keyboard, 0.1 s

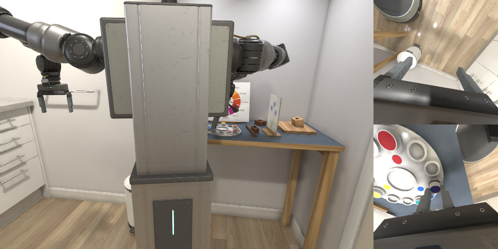R 149 306 1002, -24 97 11, -41 0 -91, 25. L -612 196 895, 0 100 0, -100 0 -9, 110. Base. Camera 1170, 0 28 96, 100 0 0

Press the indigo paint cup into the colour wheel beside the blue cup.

R> f2 x11
